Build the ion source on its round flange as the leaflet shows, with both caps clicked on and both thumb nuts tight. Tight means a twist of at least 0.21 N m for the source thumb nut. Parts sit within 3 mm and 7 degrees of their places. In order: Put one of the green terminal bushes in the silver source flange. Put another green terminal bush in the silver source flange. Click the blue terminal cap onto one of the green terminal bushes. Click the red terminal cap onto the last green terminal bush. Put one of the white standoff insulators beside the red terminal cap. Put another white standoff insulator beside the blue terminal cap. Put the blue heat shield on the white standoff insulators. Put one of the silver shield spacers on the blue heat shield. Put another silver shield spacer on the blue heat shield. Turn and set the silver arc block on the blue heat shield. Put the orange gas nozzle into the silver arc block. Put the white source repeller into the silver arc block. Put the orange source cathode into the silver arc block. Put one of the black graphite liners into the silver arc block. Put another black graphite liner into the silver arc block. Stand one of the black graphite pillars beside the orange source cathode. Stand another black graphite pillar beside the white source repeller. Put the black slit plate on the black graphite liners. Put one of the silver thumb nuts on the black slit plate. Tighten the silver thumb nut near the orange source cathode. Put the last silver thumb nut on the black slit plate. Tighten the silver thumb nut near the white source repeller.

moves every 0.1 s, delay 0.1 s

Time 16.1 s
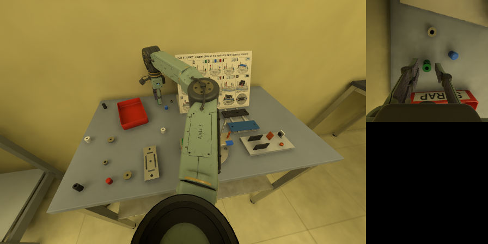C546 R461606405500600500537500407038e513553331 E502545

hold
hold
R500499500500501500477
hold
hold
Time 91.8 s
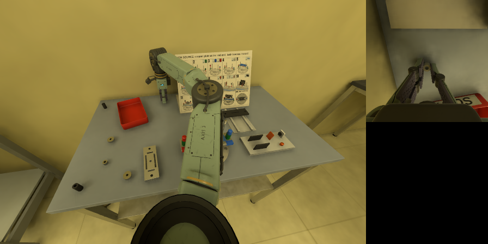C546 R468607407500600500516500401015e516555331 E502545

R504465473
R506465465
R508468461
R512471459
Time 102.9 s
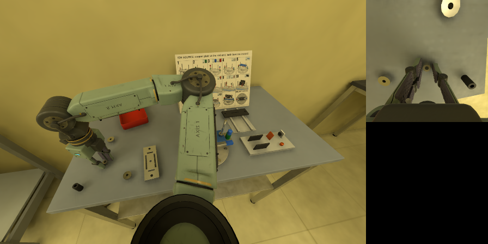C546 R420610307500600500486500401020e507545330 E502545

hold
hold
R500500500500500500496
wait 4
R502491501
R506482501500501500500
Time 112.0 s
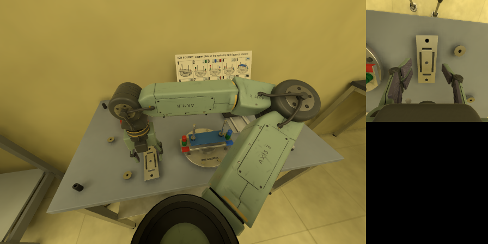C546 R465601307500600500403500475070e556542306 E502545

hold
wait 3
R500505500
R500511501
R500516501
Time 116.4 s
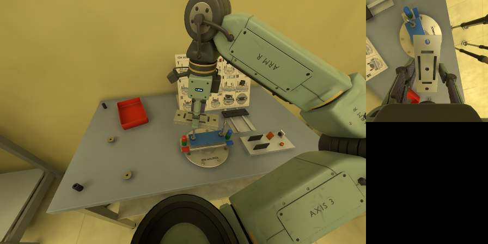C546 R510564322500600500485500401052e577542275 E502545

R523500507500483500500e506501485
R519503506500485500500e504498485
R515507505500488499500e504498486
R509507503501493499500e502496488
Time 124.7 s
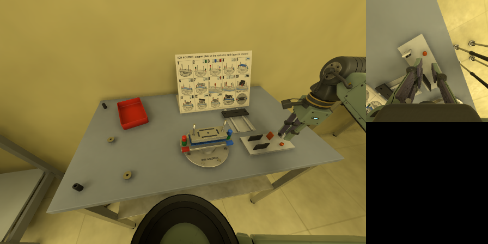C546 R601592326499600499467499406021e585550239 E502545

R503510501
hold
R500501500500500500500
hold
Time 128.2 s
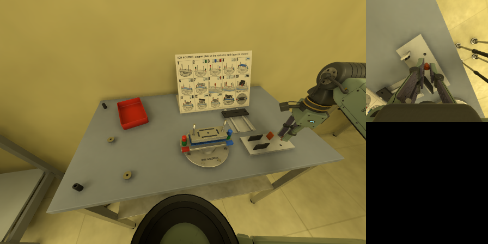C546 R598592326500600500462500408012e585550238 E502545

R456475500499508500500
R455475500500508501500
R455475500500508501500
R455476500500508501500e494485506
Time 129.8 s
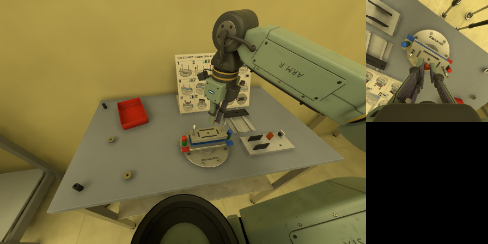C546 R523572326500600500423500436012e579536260 E502545

R497522500
R500511501
hold
hold
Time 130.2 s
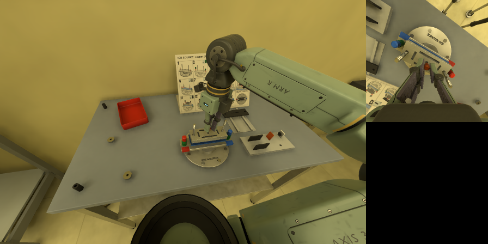C546 R522581326500600500423500436012e580540260 E502545

hold
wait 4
R500501500500500499500
R500502499499500499500
R500504499
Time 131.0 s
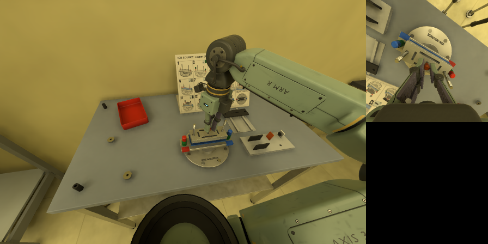C546 R522581326500600500423500436012e580540260 E502545

R500505500
hold
R500501500
hold
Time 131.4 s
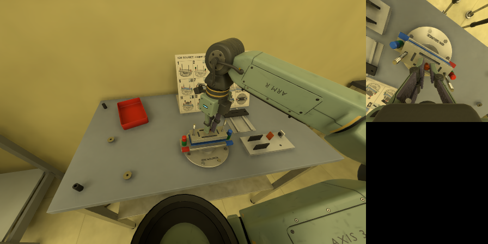C546 R522583326500600499423500436012e580540261 E502545

hold
R500503500
R500507500
R500506500
R500504500
hold
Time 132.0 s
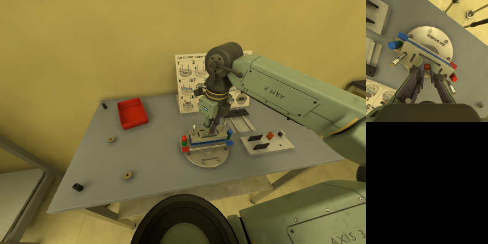C546 R522585326500600499423500436012e581541261 E502545

hold
hold
R500500500500500500514
hold
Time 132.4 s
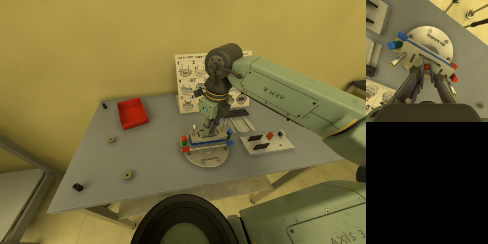C546 R522585326500600499423500436012e581542261 E502545

hold
hold
hold
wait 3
R500490500
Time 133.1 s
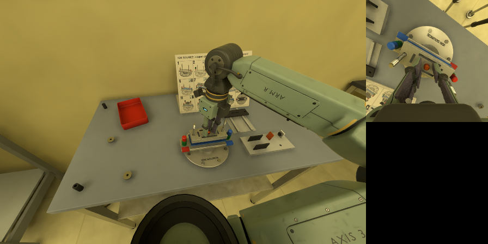C546 R522585326500600499423500436026e581542261 E502545

R501478500500500500503
R504463501500501500500
R511455502500502499500
R526462504501505499500
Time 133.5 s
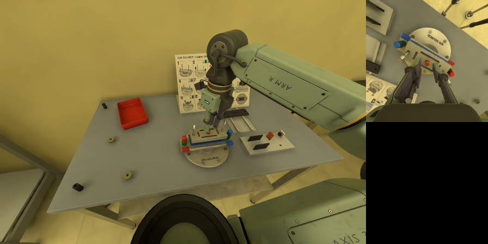C546 R522576326500600499423500436029e579538260 E502545

R540475506501507499500
R550489507500508499500
R553500507500509499500
R555508508501510498500
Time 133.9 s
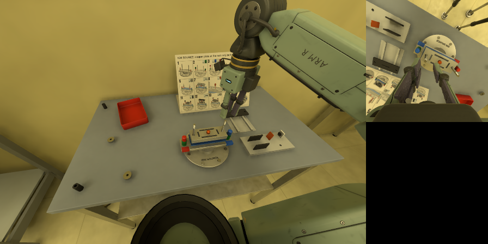C546 R538564328501600500417501444029e579536255 E502545

R554514507501510498500
R552518507501509498500e502503484
R551521507501509498500e499497484
R552521507501509497500e501502490
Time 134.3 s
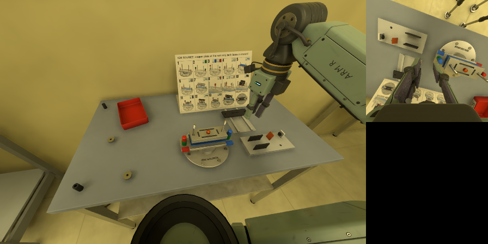C546 R561569331503600500410503456029e581539249 E502545

R553522508501509497500e504509496
R552522508501509498500
R552522508502509498500
R550522507501508498500
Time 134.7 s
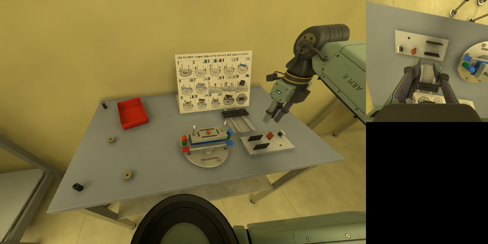C546 R584578335505600501405505469029e583542247 E502545

R549525507501508498500
R539526506501507498500
R528525504501505498500
R515519503
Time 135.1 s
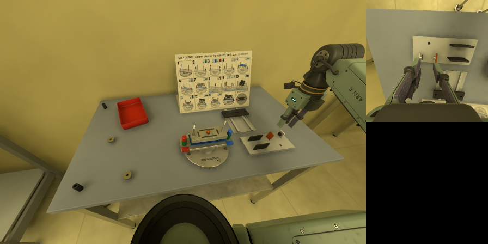C546 R603588337506600501402506480029e584548250 E502545

R505511501500501498500
R500505501
hold
hold
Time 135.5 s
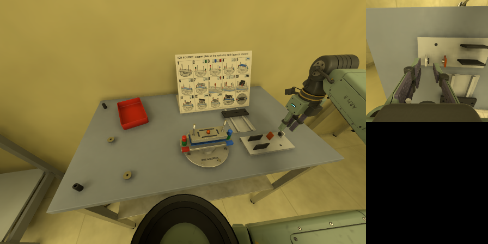C546 R607593338508600501402508482029e585550250 E502545

hold
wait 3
R501505499
R501510499
R501515500
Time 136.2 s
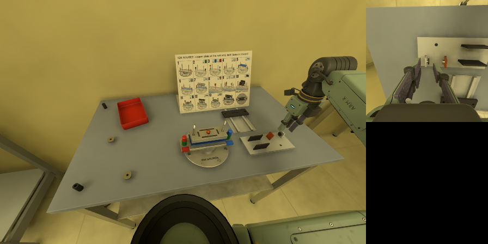C546 R607595338508600501402508483029e585551250 E502545

R501516500
R501514500
R501510500
hold
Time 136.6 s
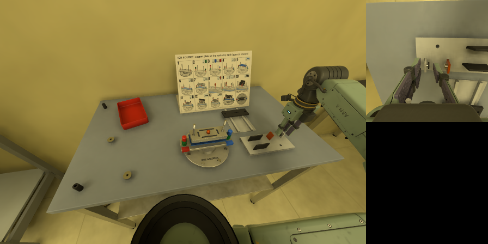C546 R608601338508600501402508482029e586554249 E502545

hold
R500500500500500500479
R500500500
hold
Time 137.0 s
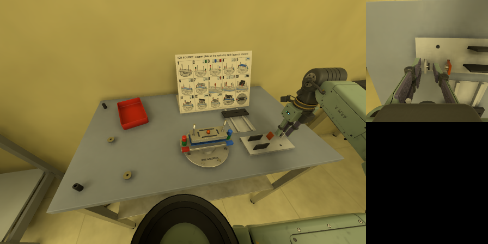C546 R608602338508600501402508483025e586554249 E502545

hold
hold
hold
hold
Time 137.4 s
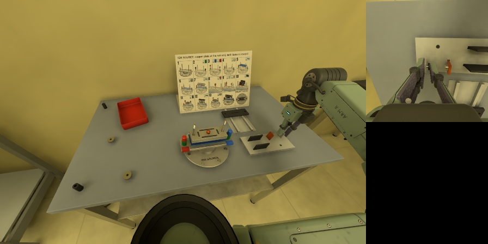C546 R608602338508600501402508483011e586554249 E502545

R500500500500500500496
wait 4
R500491500
R498481500
R490470498
R480464497500500501500
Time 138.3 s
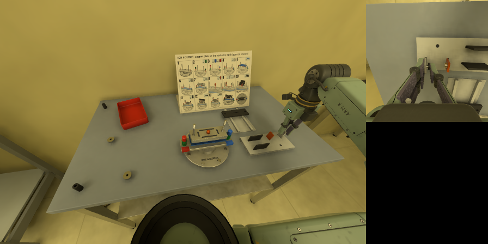C546 R608598338508600501402508483011e586552250 E502545

R469465496
R461471495500500502500
R456475494
R454476493499500502500
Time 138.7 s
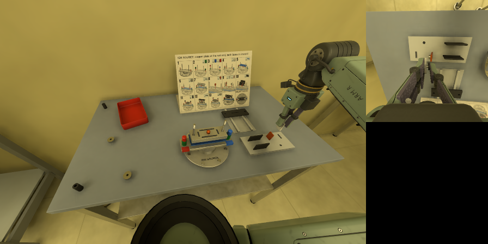C546 R595584336507600502402507483011e583545248 E502545

R454477493
R454478494499500502500
R455479494499500503500e496490503
R454478494e498496507
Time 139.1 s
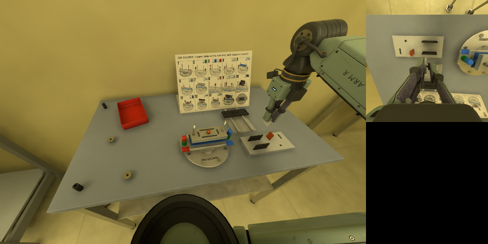C546 R575574333506600501402506482011e581538246 E502545

R455478494499500502500e499499511
R453478494499500503500e498498515
R453478494e498499518
R454480494e497498519
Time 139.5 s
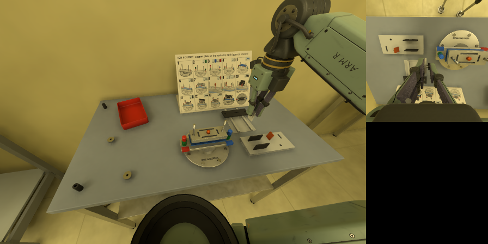C546 R555564331503600501402503482011e580536250 E502545

R452486494499500502500e496496519
R454497493499500503500e496496515
R468519496
R483538498
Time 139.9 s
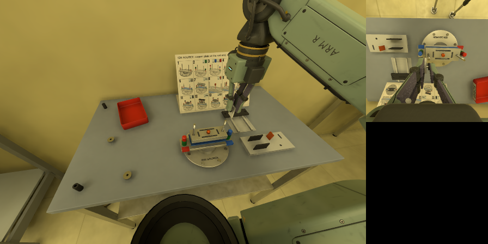C546 R535558328501600500402501482011e578534258 E502545

R494542500
R498533500
R499522500
R500512500
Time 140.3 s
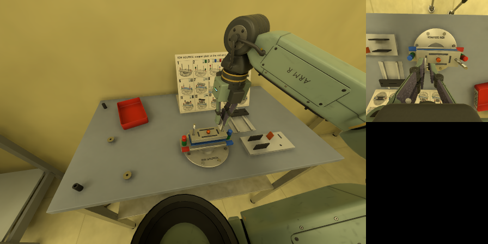C546 R531574327500600500402500482011e581541258 E502545

hold
hold
hold
hold
hold
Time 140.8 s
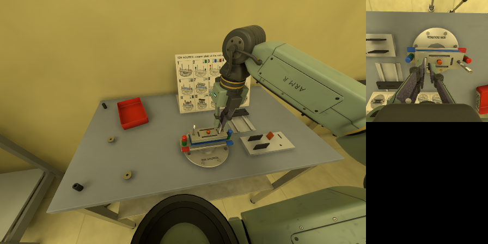C546 R531577327500600500402500482011e582542257 E502545

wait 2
R500501500
R500503500500500501500
R500505500
R500505500
hold
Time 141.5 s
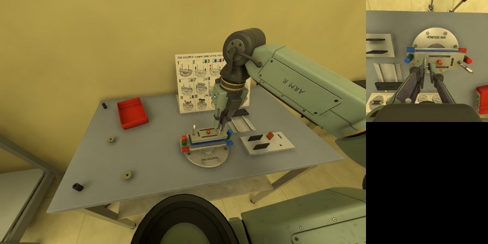C546 R531578327499600500402499482011e582543257 E502545

R500501499
hold
hold
R500504500
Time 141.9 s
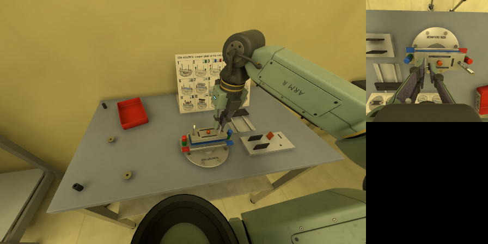C546 R531579327499600500402499482011e582544257 E502545

R500507500
R500506500
R500503500
hold
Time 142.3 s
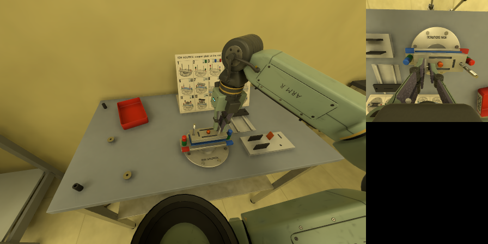C546 R531581327499600500402499482011e582545257 E502545

hold
R500501499500500500510
R500500499500500500506
R500500500
hold
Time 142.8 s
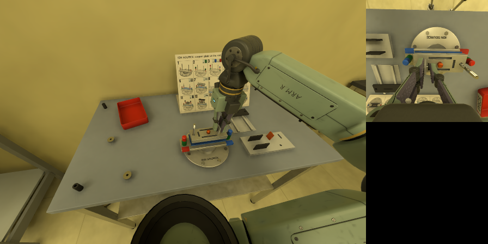C546 R530581327499600500402499482015e583545257 E502545

R502500500
hold
hold
R502490500
R502478500
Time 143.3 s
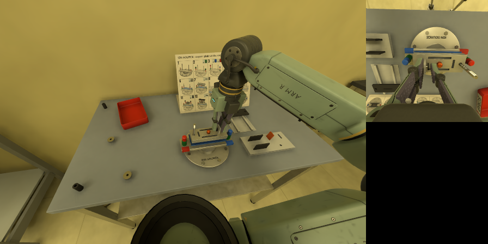C546 R530581327499600500402499482017e583545257 E502545

R502463499500501500500
R504455499500503500511
R508464500500510500500
R512481502500516500500e497492497
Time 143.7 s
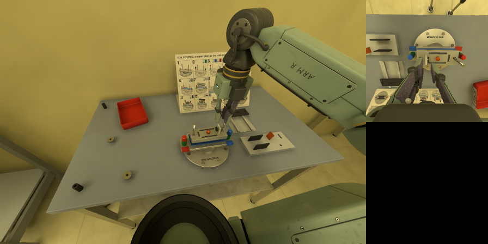C546 R531567327499600500401499484019e580538258 E502545

R514493503500519499500e500498496
R514497502500519499500e500498495
R514499501500519499500e501501496
R514500502500519499500e501502496
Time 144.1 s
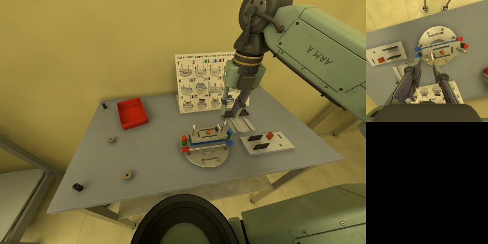C546 R537562328500600500401500510028e579535256 E502545

R514501503500519500500e502503497
R514502502500519500500e501501496
R514503502500519499500
R514503502500519499500e500500496
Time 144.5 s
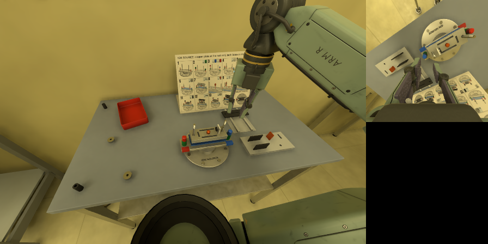C546 R543563329500600500408500538028e580536254 E502545

R514503502499519499500e501502499
R514504502499518499500
R514505502500519499500e501501496
R514505501500519500500e502504497
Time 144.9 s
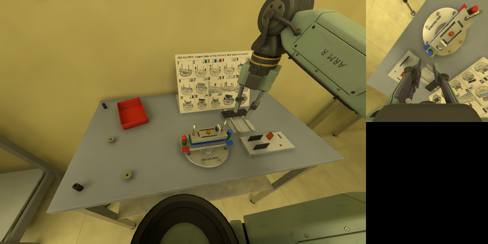C546 R549564330501600499422502563028e580536252 E502545

R514506502500518500500e501502496
R514506502500518499500
R513505501499519499500
R514506502499519500500e502504499
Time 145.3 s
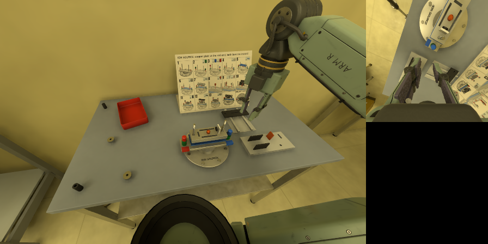C546 R555566330501600498443502582028e580536251 E502545

R514506502500519500500e503506500
R514507502500519500500
R514507502500519499500
R513507502499519499500
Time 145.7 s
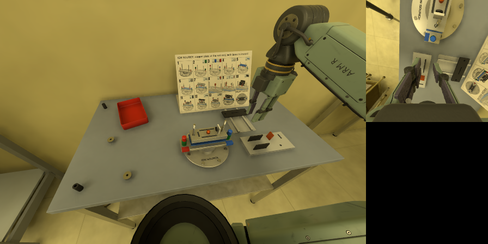C546 R561569331500600497470503595028e581538250 E502545

R514507502499519500500
R514507502500518500500
R514507502500518500500e503507500
R514507501499519500500e503507501
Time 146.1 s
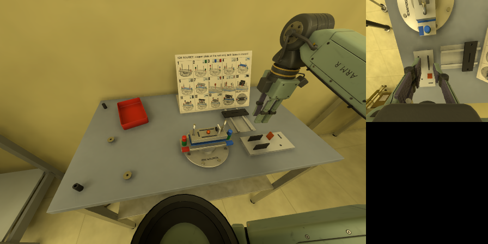C546 R567572332500600496498504600028e580536249 E502545

R513507502499519500500e501502500
R514507502500519499500
R514507502500518499500
R513507502500518500500
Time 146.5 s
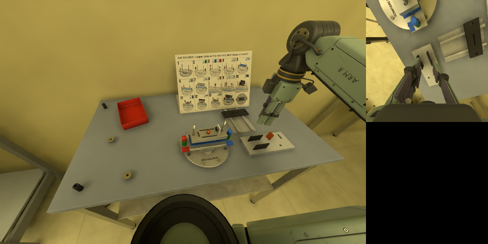C546 R573576333499600495527505596028e581538249 E502545

R513507502500519501500
R514507502499519500500
R515507502499519500500
R513507502500518500500
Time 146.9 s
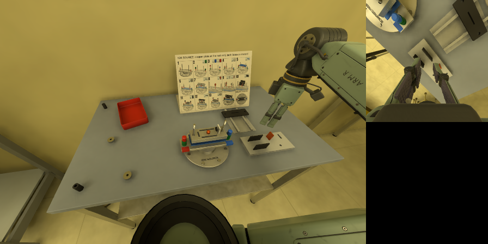C546 R580579334497600495553506584028e581538249 E502545

R514507502500519500500
R514507502500519500500
R514507502500519500500
R514508502500519500500
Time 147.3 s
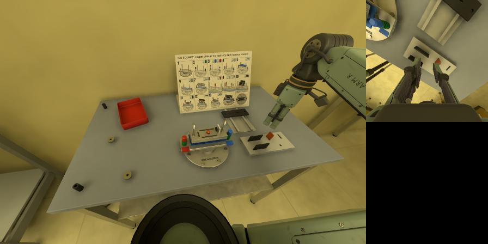C546 R585582335495600496575507566028e581538249 E502545

R514509502500519500500
R513509502500518500500
R513510502500518500500
R513512502500519501500
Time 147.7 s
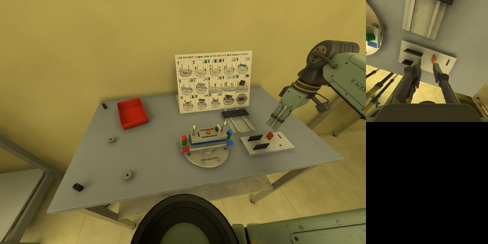C546 R592586336493600497590507543028e581538249 E502545

R512514502500516501500
R510514501500513500500
R506512500500508500500
R502508500
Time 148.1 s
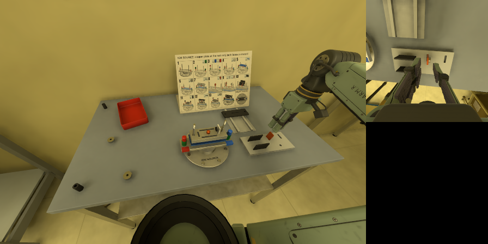C546 R597591336492600499598508519028e582540249 E502545

hold
R500501500
hold
hold
hold
